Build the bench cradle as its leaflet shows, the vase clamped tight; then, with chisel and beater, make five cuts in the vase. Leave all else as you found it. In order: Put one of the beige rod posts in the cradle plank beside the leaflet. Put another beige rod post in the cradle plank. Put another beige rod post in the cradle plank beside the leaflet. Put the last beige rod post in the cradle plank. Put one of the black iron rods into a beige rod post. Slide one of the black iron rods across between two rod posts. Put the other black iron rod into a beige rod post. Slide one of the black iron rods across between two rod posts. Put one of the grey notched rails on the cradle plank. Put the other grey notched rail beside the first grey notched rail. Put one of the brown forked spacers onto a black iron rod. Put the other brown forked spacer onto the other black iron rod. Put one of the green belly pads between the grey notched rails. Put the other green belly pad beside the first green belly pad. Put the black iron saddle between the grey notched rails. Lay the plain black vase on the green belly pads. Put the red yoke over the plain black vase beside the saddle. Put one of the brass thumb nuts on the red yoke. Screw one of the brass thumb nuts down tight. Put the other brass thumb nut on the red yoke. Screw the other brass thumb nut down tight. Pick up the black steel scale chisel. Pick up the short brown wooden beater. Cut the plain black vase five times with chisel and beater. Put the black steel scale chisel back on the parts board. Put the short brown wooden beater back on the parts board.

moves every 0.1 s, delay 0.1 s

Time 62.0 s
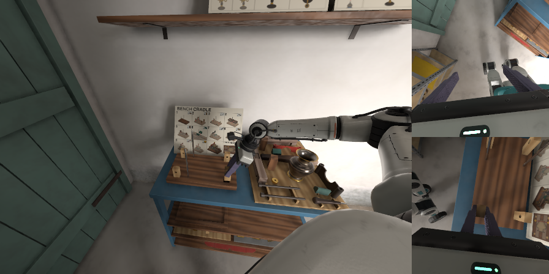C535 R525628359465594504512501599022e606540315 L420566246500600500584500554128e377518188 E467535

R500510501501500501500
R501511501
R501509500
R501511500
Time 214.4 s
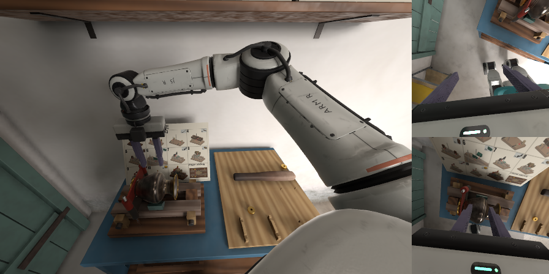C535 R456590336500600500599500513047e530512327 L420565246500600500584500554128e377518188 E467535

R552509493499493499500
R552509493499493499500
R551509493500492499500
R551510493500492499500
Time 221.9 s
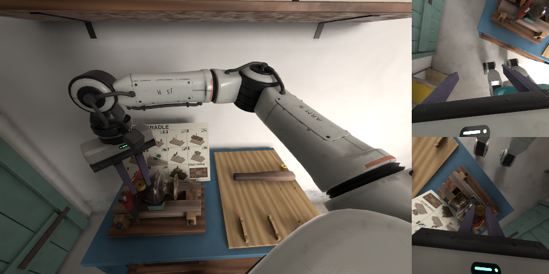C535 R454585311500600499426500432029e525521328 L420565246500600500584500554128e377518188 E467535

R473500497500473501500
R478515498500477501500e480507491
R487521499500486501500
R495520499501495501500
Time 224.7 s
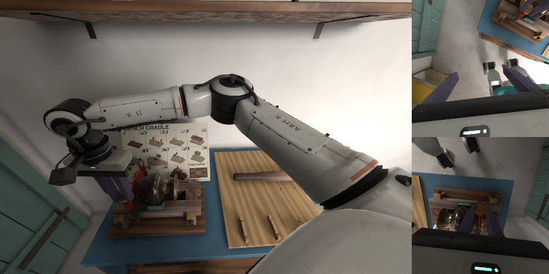C535 R439597309500600499401500513029e512526323 L420565246500600500584500554128e377518188 E467535

R499504501500552500500
R499504501500551500500
R499504501500551500500
R499504501500551500500
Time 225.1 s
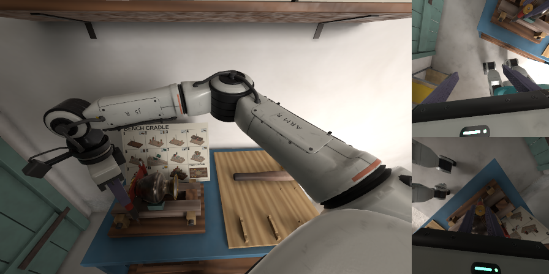C535 R438597309500600499431500573029e512524322 L420565246500600500584500554128e377518188 E467535

R499504501500551500500
R499504501500552500500e500492497
R499504501501552500500
R500504501501551500500
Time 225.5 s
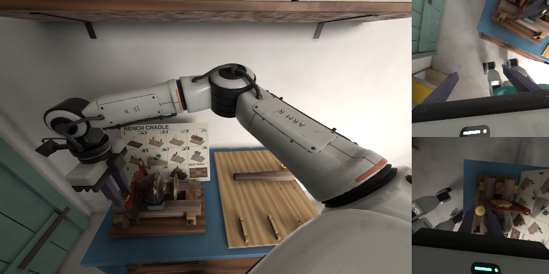C535 R438597309500600499512501599029e512521321 L420565246500600500584500554128e377518188 E467535

R500504501500551500500
R500504501500551500500
R500504501500551500500
R500504501500551500500
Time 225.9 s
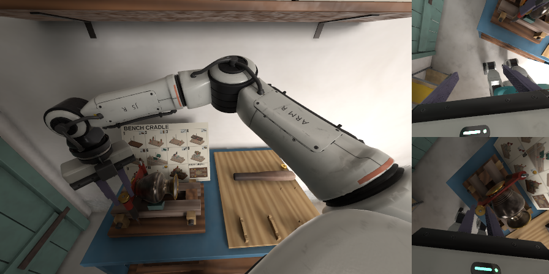C535 R438597310500600500578500562029e512517320 L420565246500600500584500554128e377518188 E467535

R500504501500551500500
R500504501500552500500
R500504501500552500500e499490495
R501504501500551500500e497489494
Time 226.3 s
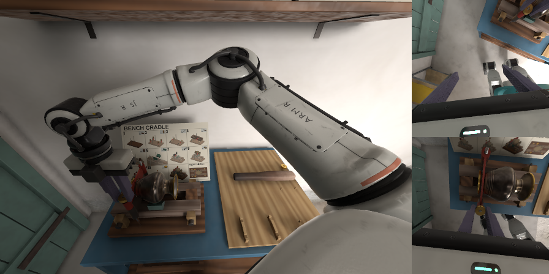C535 R439597310500600500599500489029e512514319 L420565246500600500584500554128e377518188 E467535

R501504501501551500500
R501504501500551499500
R501504501500548499500
R501504501500530500500
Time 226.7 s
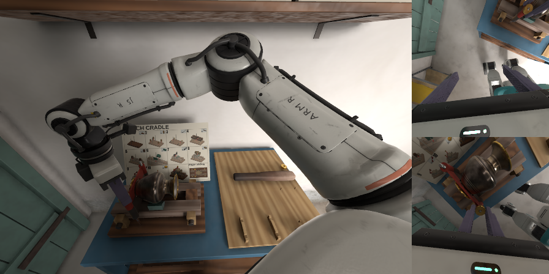C535 R439597310500600499564500423029e511510316 L420565246500600500584500554128e377518188 E467535

hold
R500504501501502499500
hold
hold
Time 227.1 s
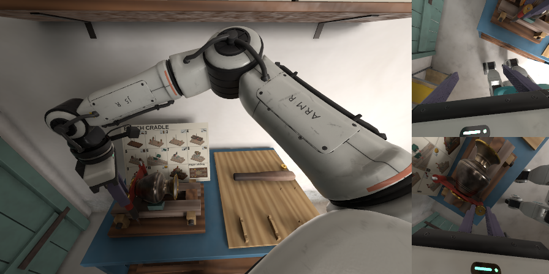C535 R439597309500600500549500413029e510508315 L420565246500600500584500554128e377518188 E467535

R500504501500500500514
R500504501500500500512
hold
hold
hold
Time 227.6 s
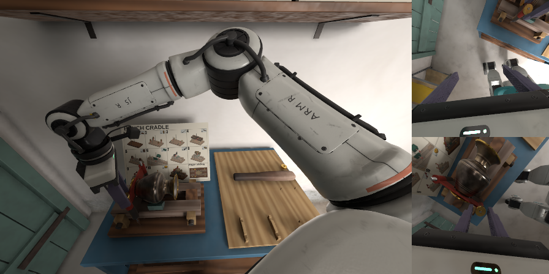C535 R439598309500600500549500413041e510508315 L420565246500600500584500554128e377518188 E467535

hold
R500500500500497500500
R500500500500478500500
R500500500500458500500
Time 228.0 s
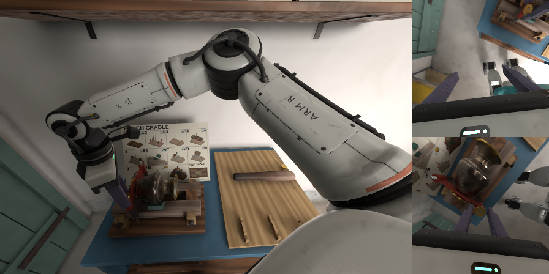C535 R439598310500600500555500417041e510509315 L420565246500600500584500554128e377518188 E467535

R500500500500450500500
R500500500500448500500
R500500500500448500500
R500500500500448500500
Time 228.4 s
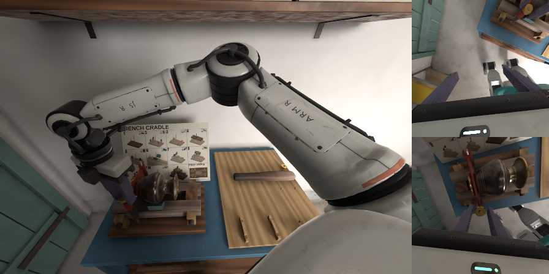C535 R439598310500600500598500478041e511513317 L420565246500600500584500554128e377518188 E467535

R500500500500448500500
R500500500500448500500
R500501500500449500500
R499501500500449500500
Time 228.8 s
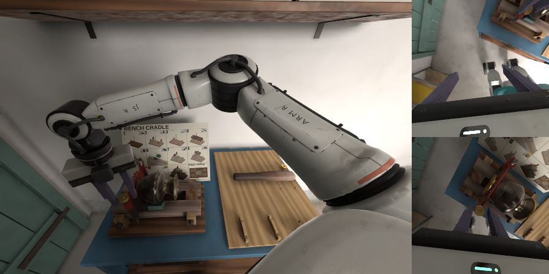C535 R439598310500600500584500555041e512517320 L420565246500600500584500554128e377518188 E467535

R500500500500448500500
R500500499500448500500e501504502
R500500499500448500500
R499500500500448500500
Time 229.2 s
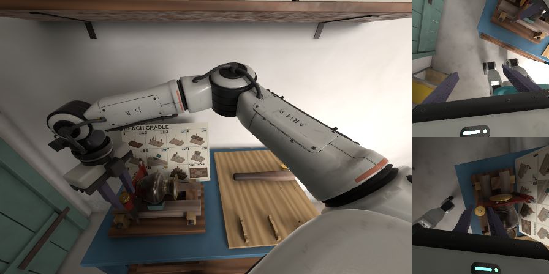C535 R439598309500600500519500598041e512520321 L420565246500600500584500554128e377518188 E467535

R500500500500448500500
R500500500500448500500
R500500500500448500500
R500501500500449500500
